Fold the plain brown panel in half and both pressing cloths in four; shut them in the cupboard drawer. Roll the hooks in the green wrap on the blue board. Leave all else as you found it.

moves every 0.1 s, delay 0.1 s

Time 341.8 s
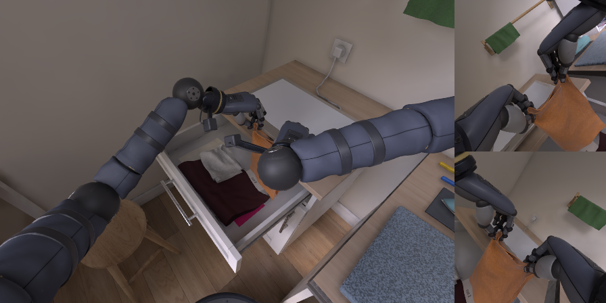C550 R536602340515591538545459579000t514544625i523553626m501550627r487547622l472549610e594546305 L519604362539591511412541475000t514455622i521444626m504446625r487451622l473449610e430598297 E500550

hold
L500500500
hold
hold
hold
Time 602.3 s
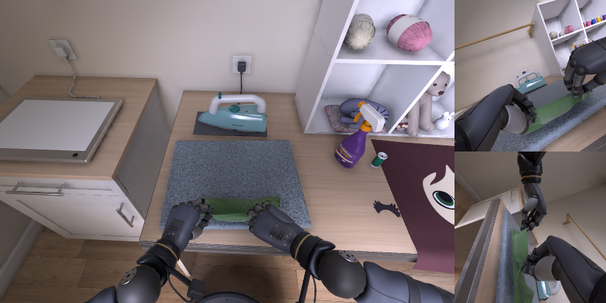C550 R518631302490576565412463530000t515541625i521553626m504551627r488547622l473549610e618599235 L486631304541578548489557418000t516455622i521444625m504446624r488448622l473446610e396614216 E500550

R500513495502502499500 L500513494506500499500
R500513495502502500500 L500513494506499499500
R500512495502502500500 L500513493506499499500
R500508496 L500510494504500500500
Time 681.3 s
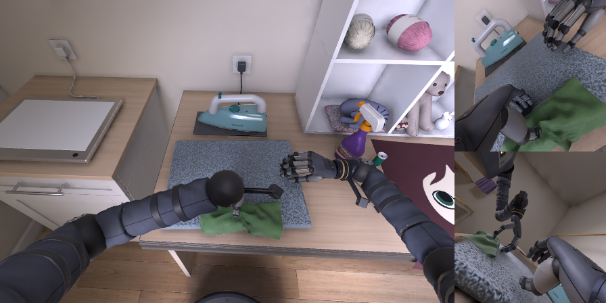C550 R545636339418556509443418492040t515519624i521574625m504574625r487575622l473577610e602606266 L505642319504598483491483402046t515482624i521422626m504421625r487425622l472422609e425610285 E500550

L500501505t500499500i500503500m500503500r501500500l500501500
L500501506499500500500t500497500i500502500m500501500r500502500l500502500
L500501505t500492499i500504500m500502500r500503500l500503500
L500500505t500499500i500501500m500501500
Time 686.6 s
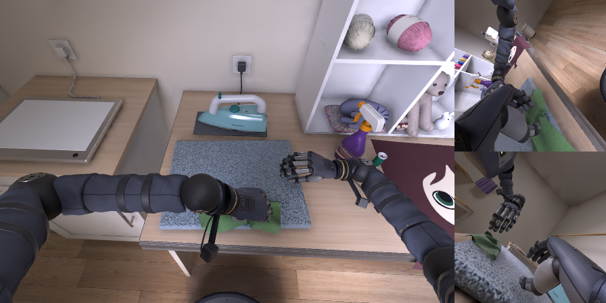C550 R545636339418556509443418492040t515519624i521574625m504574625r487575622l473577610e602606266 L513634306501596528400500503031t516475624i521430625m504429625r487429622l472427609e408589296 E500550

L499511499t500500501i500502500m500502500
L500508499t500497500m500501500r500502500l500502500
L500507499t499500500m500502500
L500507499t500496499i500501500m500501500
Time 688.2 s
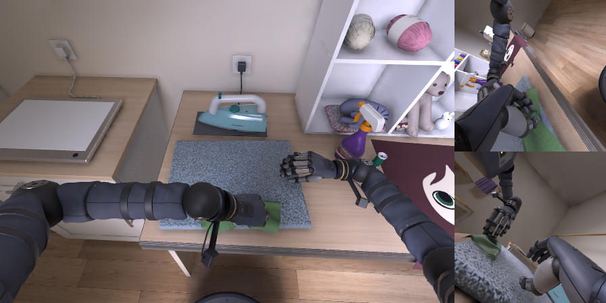C550 R545636339418556509443418492040t515519624i521574625m504574625r487575622l473577610e602606266 L512640305501596528400500503008t515461622i521440625m504438625r487440622l472439609e408592294 E500550

Lm500504499
Lt501494498i500504499r500502500l500502500
Lt501496499i500504499m500502500r500502500l500502500
Lm500502500r500502500
Lt501495499r500502500l500502500
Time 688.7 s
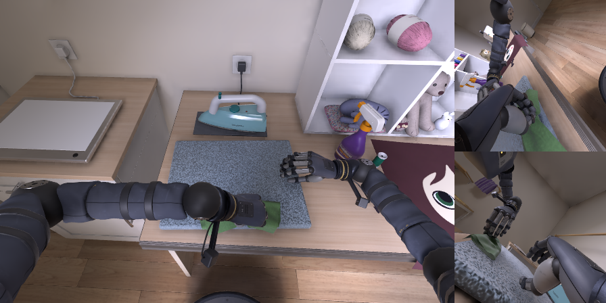C550 R545636339418556509443418492040t515519624i521574625m504574625r487575622l473577610e602606266 L512640305501596528400500503000t516454620i521444624m504442624r487443622l472441609e408592294 E500550

Lt501495498i499505498m500503499r500502500l500502500
Lt501494498
Li500506499l500501500
Lr500501500
Lm500502500l500501500
Lt501493498i499507498r500502500
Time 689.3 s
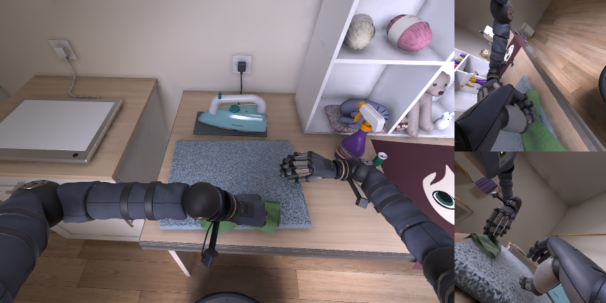C550 R545636339418556509443418492040t515519624i521574625m504574625r487575622l473577610e602606266 L513640305501596528400500503000t516453621i521444625m504444624r487446622l472444609e408592294 E500550

Lt501493497l500501500
L500497500t501492497i499507497m500503499l500502500
L500493500r500501500e501493505
L500490499e501492506
L500490499e501495504
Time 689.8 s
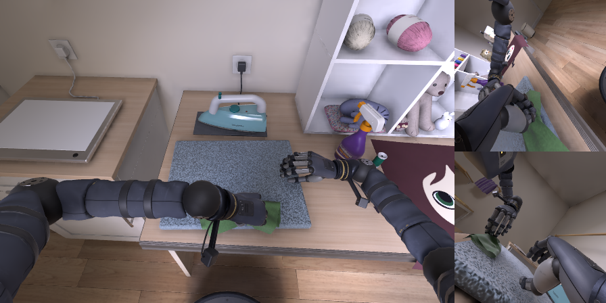C550 R545636339418556509443418492040t515519624i521574625m504574625r487575622l473577610e602606266 L513638305501596528400500503000t516453621i521445625m504445624r487448622l472446609e408591295 E500550

L500490499
L500490499
L500491497
L499491495
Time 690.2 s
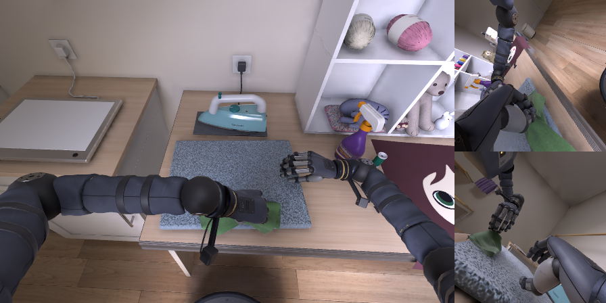C550 R545636339418556509443418492040t515519624i521574625m504574625r487575622l473577610e602606266 L513633305501596528400501503000t516453621i521445625m504445624r487448622l472446609e408589296 E500550

L500490493
L500490494
L500491494
L500491494
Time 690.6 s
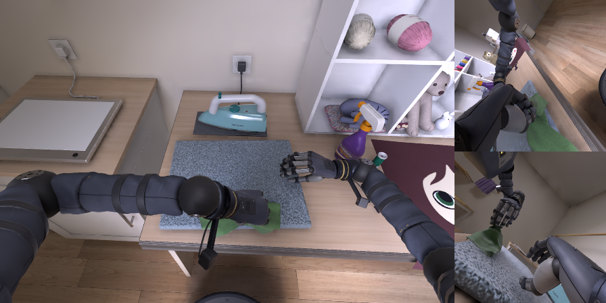C550 R545636339418556509443418492040t515519624i521574625m504574625r487575622l473577610e602606266 L512629302501596528400500503000t516453621i521445625m504445624r487448622l472446609e408588297 E500550

L500494496
L500498498
hold
hold
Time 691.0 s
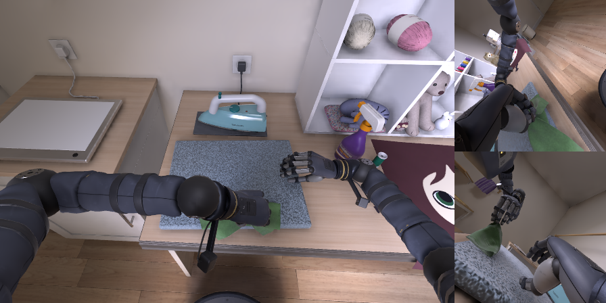C550 R545636339418556509443418492040t515519624i521574625m504574625r487575622l473577610e602606266 L512628301501596528400500503000t516453621i521445625m504445624r487448622l472446609e409587297 E500550

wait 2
L500499497
L500498494
L501498493
L501499493
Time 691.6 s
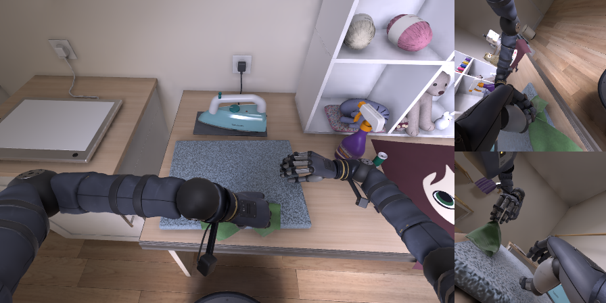C550 R545636339418556509443418492040t515519624i521574625m504574625r487575622l473577610e602606266 L512627299501596528400501503000t516453621i521445625m504445624r487448622l472446609e409587297 E500550

L500499493
L500498493
hold
hold
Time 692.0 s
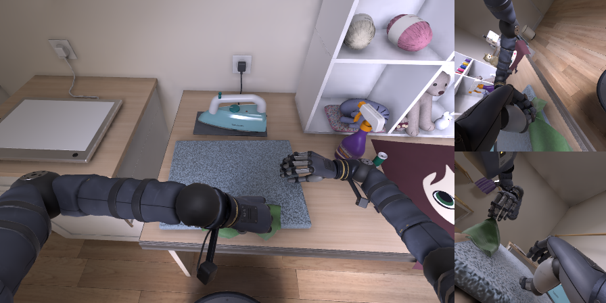C550 R545636339418556509443418492040t515519624i521574625m504574625r487575622l473577610e602606266 L513626296501596528400501503000t516453621i521444625m504445624r487448622l472446609e410588297 E500550

L500500500
hold
hold
hold
R504496497499503498500i500501500 L500496504
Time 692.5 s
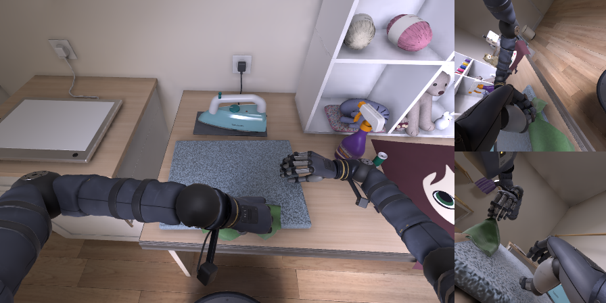C550 R545636339418556509443418492040t515519624i521574625m504574625r487575622l473577610e602606266 L513627296501596528400500503000t516453621i521444625m504445624r487448622l472446609e410588297 E500550

R507492494499506496500t500499500m500501500r500501500l500501500 L500492508
R509490492499506496500 L500490510
R509490493499506496500i500501500 L499490510
R509490493499507496500 L499490511
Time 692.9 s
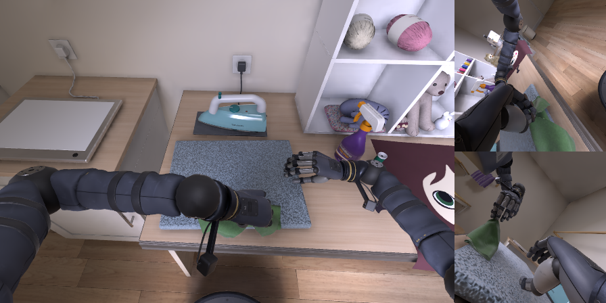C550 R548633337422560514439421498041t515518624i521575625m504575625r487576622l473578610e607605260 L513623300501596528400500503000t516453621i521444625m504445624r487448622l472446609e409586298 E500550

R508490493499507496500t500499500i500501500m500501500r500501500l500501500 L499491511
R508490493498506496500 L500491510
R508491493498506496500t500499500i500501500 L500491510
R504494491497506496500 L500493511
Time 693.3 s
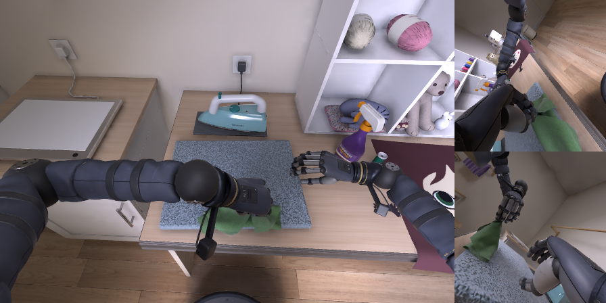C550 R552629334427566520434425506043t515518624i521576625m504576625r487577622l473578610e614601252 L512619304501596528400500503000t516453621i521444625m504445624r487448622l472446609e409583300 E500550

R499496490497507496500t500499500i500501500m500501500r500501500l499501500 L500496513499500500500
R496497489496507496500 L500497513
R496498489496507496500t500499500i500501500 L500497513499500500500
R497498489496507495500 L500497512
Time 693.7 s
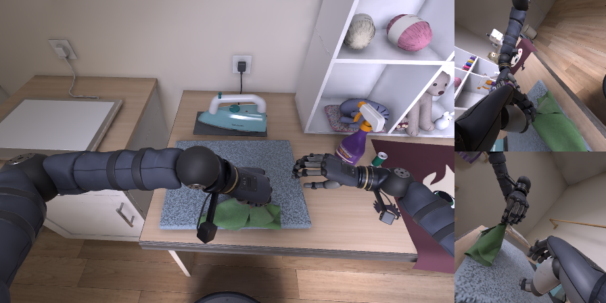C550 R552627330434571524431430517045t515517624i521577625m503577625r487577622l472579610e620596244 L513618309501596527400500503000t516453621i521444625m504445624r487448622l472446609e409580301 E500550

R497498489496506495500t500499500i500501500m501501500r500501500l500501500e513481489 L500497513499500500500
R496497489496506495500 L500497513
R496497490496507496500t500499500i500501500m500501500 L500497513
R496498490496507496500 L499497512499500500500
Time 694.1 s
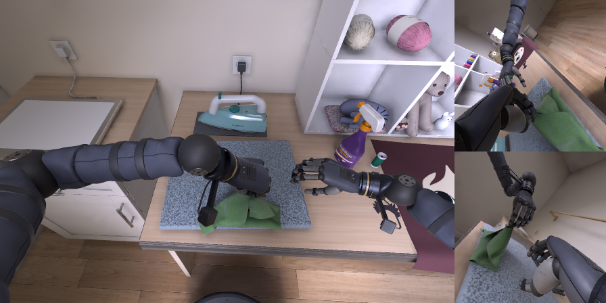C550 R551627325442577525428437528046t515516624i521578625m504578625r487578622l472580610e625589239 L513617315501597525400500503000t516453621i521444625m504445624r487448622l472446609e409578302 E500550

R496498489496507496500t500499500r500501500l500501499 L499497512
R494499489496507496500 L500499513499500500500
R492500490496508497500t500499500i500501500m500501500l500501500 L500501513498500500500
R492501491496509497500l500501500 L500503513
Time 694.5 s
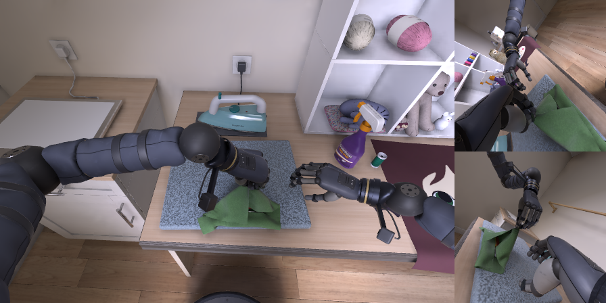C550 R549627321449582526428443539047t514515624i521578625m504578625r487579622l472581609e629581236 L513616320501597523400500504000t516453621i521444625m504445624r487448622l472446609e409577303 E500550

R492501491496509497500t501499500i500501500r500501500 L500503513498500500500
R492501491496508497500 L500503512
R492501491497508497500t500499500i500501500m500501500l500501500 L500502512499500500500
R493501493498506497500t500499500 L500502509499500500500
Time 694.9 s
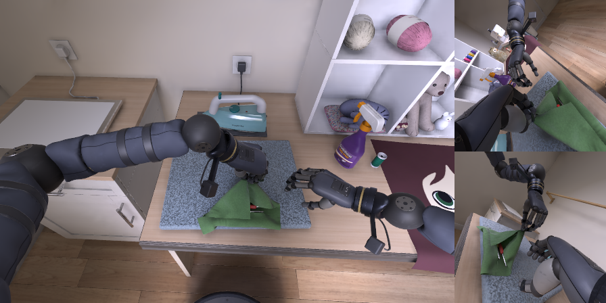C550 R546627317457586528431449552049t515515624i521579625m504579625r487580622l472582609e633574236 L513617326501598521400500504000t516453621i521444625m504445624r487448622l472446609e410577304 E500550

R496500496498503498500 L500501506499500500500
R498500498499502499500 L500501504
R496499497499502500500e502489510 L500500503
R494498497e501486515 L500500503499500500500
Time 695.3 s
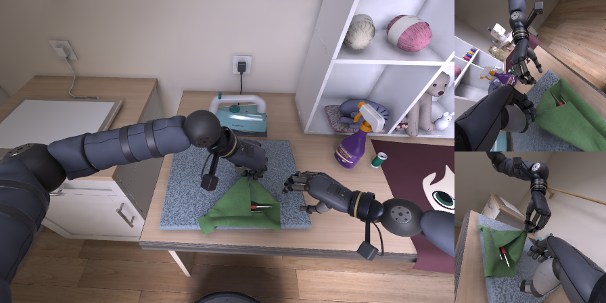C550 R544628315460587528433452557050t515514624i521580625m504580625r487580622l472583609e634565242 L513618328501598520400500504000t516453621i521444625m504445624r487448622l472446609e411576304 E500550

R495499497499502500500e501485514 L499501504
R499501497498504498500r500501500e501484512 L499501505
R498502494497506497500 L500502507499500500500
R496502492497507497500 L500502509
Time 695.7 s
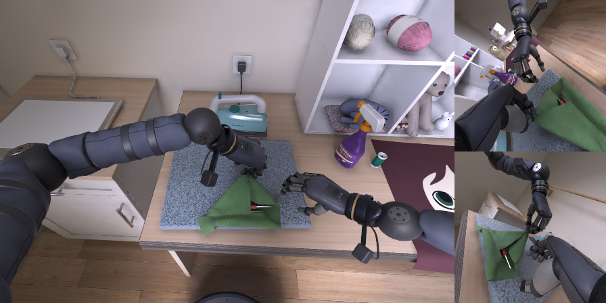C550 R543627314463588528435453560051t515514624i521580625m504580625r487580622l472583609e635560246 L512618330501598519400500504000t516453621i521445625m504445624r487448622l472446609e411576304 E500550

L500501507499500500500
R499501498499501499500
hold
R499500499
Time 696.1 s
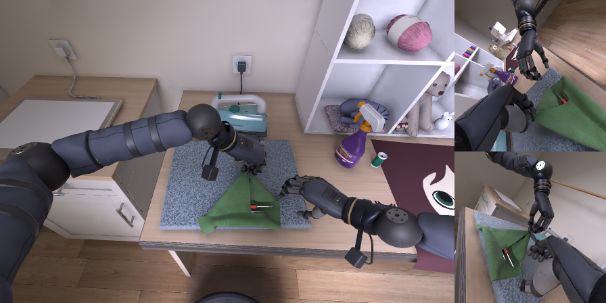C550 R542628312466590528438456565051t515514624i521580625m504580625r487581622l472583609e635558248 L512619332501598517400500504000t516453621i521445625m504445624r487448622l472446609e412576304 E500550

hold
Le500496501
R500501500 L500501500
Re499496504 Le500494499
Re498494505 Le501493498
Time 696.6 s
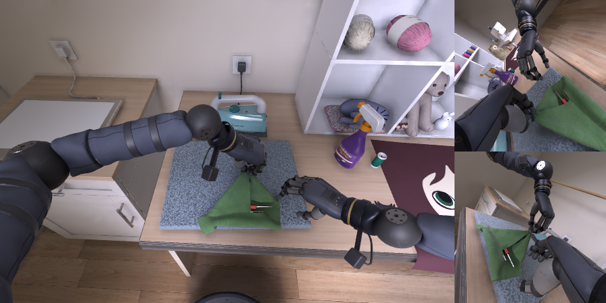C550 R542628312466590528438456565051t515514624i521580625m504580625r487581622l472583609e635558249 L513619332501598517400500504000t516453621i521445625m504445624r487448622l472446609e412576305 E500550

Re498493505 Le501491497
Re497494504 Le501492497
Re497493504 Le501490496
Re496493504 Le502490496
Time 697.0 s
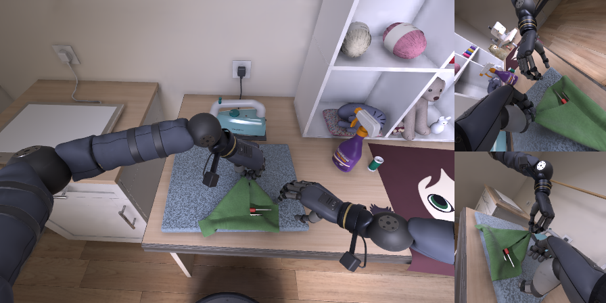C550 R542635312466590528437456565051t515514624i521580625m504580625r487581622l472583609e634561250 L513625332501598517400500504000t516453621i521445625m504445624r487448622l472446609e413578304 E500550

Re496493504 Le502489496
Re496493503 Le502490497
Re497494503 Le502491497
R500500500e497495502 L500500500e501492497
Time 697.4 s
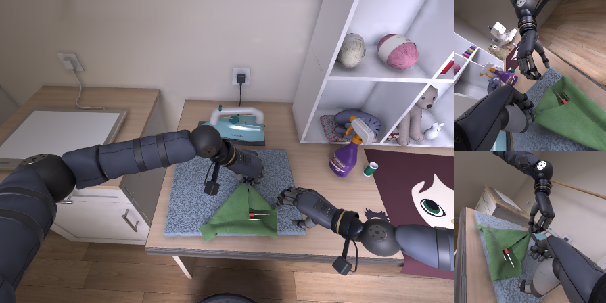C550 R542643312466590528438456565051t515514624i521580625m504580625r487581622l472583609e632567252 L513634332501598517400500504000t516453621i521445625m504445624r487448622l472446609e413582302 E500550

R500499500e498496501 L500499500e501494498
Re499497501 Le501496499
hold
hold
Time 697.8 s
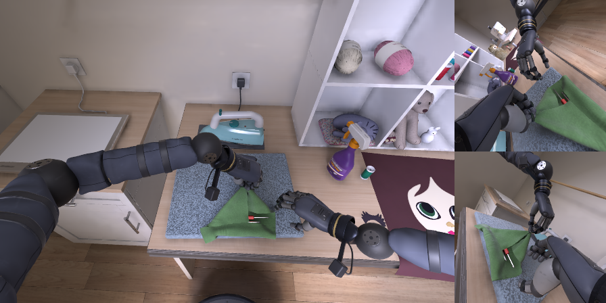C550 R542648312466590528438456565051t515514624i521580625m504580625r487581622l472583609e631570253 L512639332501598517400500504000t516453621i521445625m504445624r487448622l472446609e414584301 E500550

hold
hold
hold
hold
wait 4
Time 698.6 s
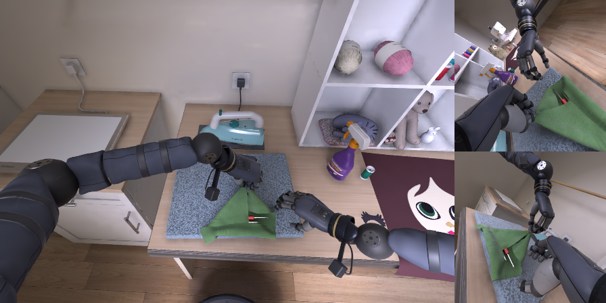C550 R542648312466590528437456565051t515514624i521580625m504580625r487581622l472583609e631570253 L513639332501598517400500504000t516453621i521445625m504445624r487448622l472446609e414584301 E500550

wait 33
L500503506
L501507512501500500500
L502509515502500500500
L501509516502500500500
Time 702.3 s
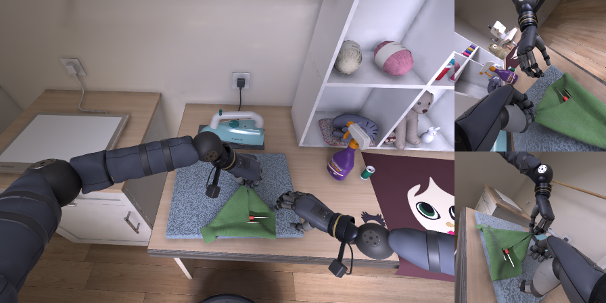C550 R542648312466590528437456565051t515514624i521580625m504580625r487581622l472583609e631570253 L513641336501598518400500504000t516453621i521445625m504445624r487448622l472446609e415585301 E500550

L501509516502500500500
L501509515502500500500
L501511513502500500500
L501514512502500500500
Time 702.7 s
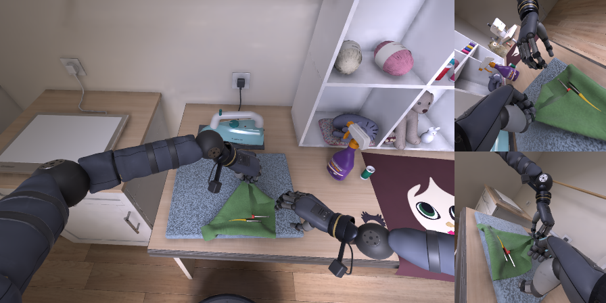C550 R542648312466590528437456565051t515514624i521580625m504580625r487581622l472583609e631570253 L513645342501598521400500504000t516453621i521444625m504445624r487448622l472446609e418586302 E500550

L501516510502500500500
L500516510
L500515510502500500500
L501515510
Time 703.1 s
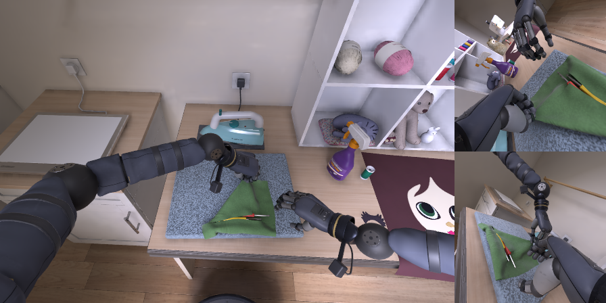C550 R542648312466590528437456565051t515514624i521580625m504580625r487581622l472583609e631570253 L514651347501597523400500504000t516453621i521444625m504445624r487448622l472446609e421588302 E500550

L501514508
L500512505
L500511504
L500511504
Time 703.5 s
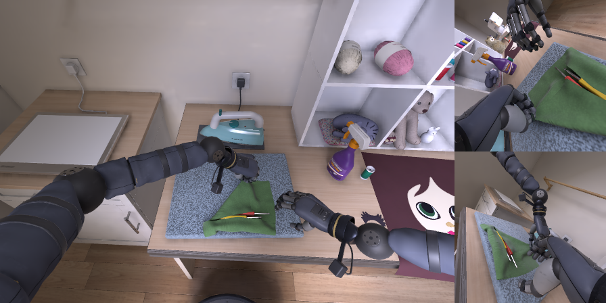C550 R542648312466590528437456565051t515514624i521580625m504580625r487581622l472583609e631570253 L514657350501597524400500504000t516453621i521444625m504445624r487448622l472446609e424591301 E500550

L500511504
L501510503
L501506502
L500502501
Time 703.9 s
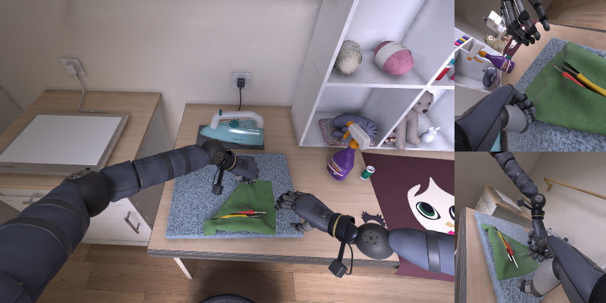C550 R542648312466590528437456565051t515514624i521580625m504580625r487581622l472583609e631570253 L514662351501597524400500504000t516453621i521444625m504445624r487448622l472446609e427593300 E500550

hold
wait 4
L500499501
hold
hold
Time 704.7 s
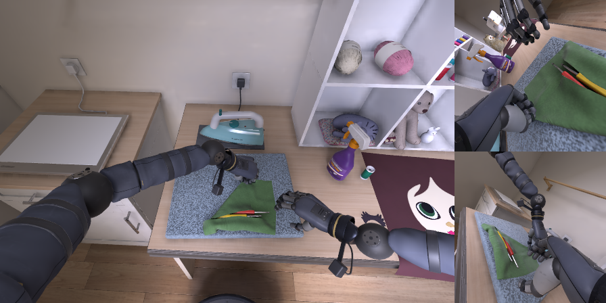C550 R542648312466590528437456565051t515514624i521580625m504580625r487581622l472583609e631570253 L514662352501597524400500504000t516453621i521444625m504445624r487448622l472446609e427593300 E500550

hold
R490501498497506500500t500499500i500501500m500501500l500501500
R481503495495513499500r500501500e491505524
R477505494493515497500
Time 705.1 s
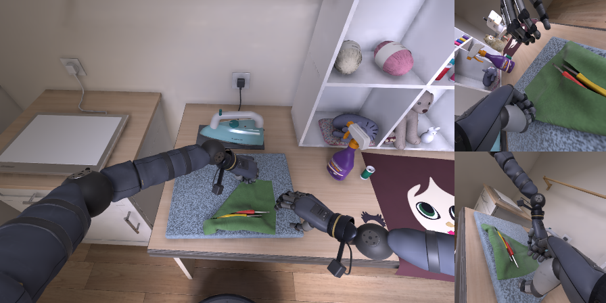C550 R540648312467590528440457567051t515514624i521580625m504580625r487581622l472583609e631570254 L514662352501597524400500504000t516453621i521444625m504445624r487448622l472446609e427593300 E500550

R478506494492515497500
R478507493492514497500
R479506492493514497500t500499500i500501500
R479505493493514497500
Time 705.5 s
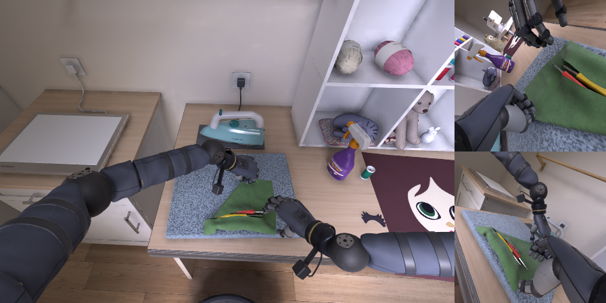C550 R531651309476594524455467583052t515513624i521581625m504581625r487581622l472583609e625575266 L514662352501597524400500504000t516453621i521444625m504445624r487448622l472446609e428593300 E500550

R479505494494514498500
R482504496495511498500
R487504498497507499500
R485502499498504500500e488523495
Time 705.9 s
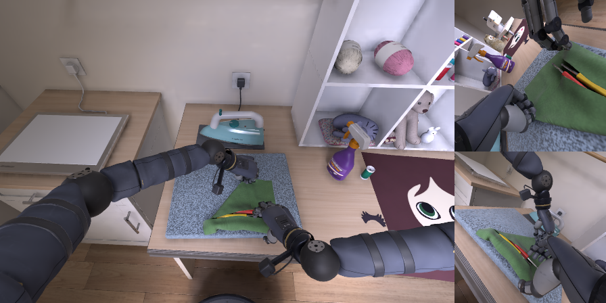C550 R523653306483597519471477593053t515512624i521581625m504581625r487581622l472583609e615585274 L514662352501597524400500504000t516453621i521444625m504445624r487448622l472446609e428593300 E500550

R484501499499504501500e490540469
R488502499499504500500e490549448
R487501500499504500500e481553437
R490502500499505499500e471553430
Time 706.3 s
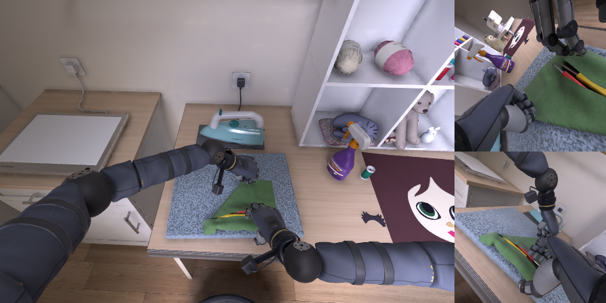C550 R517654306484597517477479595053t515512624i521581625m504581625r487581622l472583609e610600263 L514662352501597524400500504000t516453621i521444625m504445624r487448622l472446609e428593300 E500550

R497505501498506498500e470539443
R498505501498506498500e477522471 L499500500
R491503501498506499500
R483504501497508500500
